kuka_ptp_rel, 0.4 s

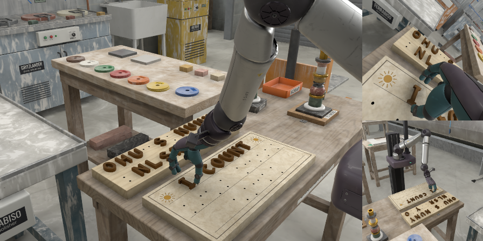R joints -53 60 -40 113 147 25 -110, 521 151 63, 0 0 -100, 100 10 0, 57, tips 15 11 124, 24 82 125, 6 82 125, -10 40 62, -22 39 55. Torso joints 766. Base. Camera -52 713 601, 66 -62 -43, -68 -73 1

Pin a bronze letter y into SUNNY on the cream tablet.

PTP_REL {A1 11.71, A2 -0.07, A3 1.01, A4 -4.52, A5 -9.64, A6 2.49, A7 0.55}
GRIP(54.7)
SET_ring({ring_x 0.1, ring_y 0.4, ring_z 2.2})
SET_little({little_x -0.3, little_y -0.3, little_z 2.1})
SET_torso({t1 -0.9})
